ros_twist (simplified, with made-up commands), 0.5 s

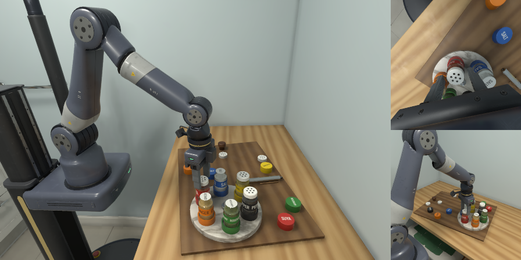R 493 -73 123, 1 -1 -100, 38 93 -1, 54. Base. Camera 550 -625 556, -11 90 -43, 99 9 -6

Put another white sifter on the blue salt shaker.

twist: {linear: {x: 0.000, y: 0.011, z: 0.060}, angular: {x: 0.00, y: -0.01, z: -0.02}}
gripper: {position: 0.054}
cmd_vel: {linear: {x: 0.000, y: 0.000}, angular: {z: 0.000}}
